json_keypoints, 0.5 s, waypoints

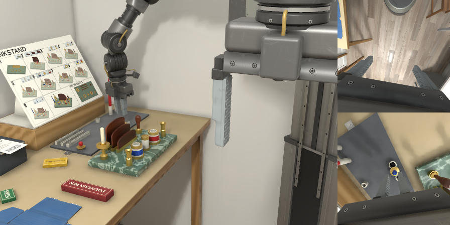R 212 -698 872, -7 -2 -100, -31 95 0, 22. L 569 395 1233, 0 0 -100, -50 86 0, 110. Base. Camera 858 633 1398, -52 -79 -34, -83 55 -1
{"right": {"points": [220.7, -695.6, 992.1, 218.4, -718.1, 872.3, 205.2, -677.7, 872.5]}, "left": {"points": [568.4, 395.9, 1353.1, 535.9, 451.6, 1232.8, 601.3, 339.2, 1233.4]}, "base": [0.0, 0.0, 0.000]}

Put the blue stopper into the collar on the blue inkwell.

{"right": {"points": [212.6, -694.5, 989.0, 221.3, -714.4, 869.1, 203.8, -675.7, 868.9]}, "left": {"points": [568.7, 395.5, 1353.1, 536.2, 451.2, 1232.8, 601.6, 338.9, 1233.3]}, "base": [-0.1, 0.0, 0.000]}
